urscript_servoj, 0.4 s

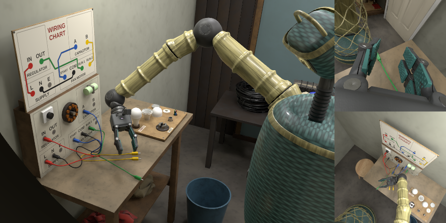R joints 121 9 28 85 16 -78 47, 689 39 128, -66 51 -54, 61 79 0, 50. Torso joints 570. Camera 15 937 907, 43 -77 -48, -86 -51 5
servoj([2.1123, 0.1542, 0.4836, 1.4804, 0.2835, -1.3698, 0.8185])
rq_move(141)
set_torso([0.570])

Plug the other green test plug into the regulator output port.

servoj([1.9263, 0.0076, 0.5426, 1.2690, 0.0826, -1.7687, 0.6188])
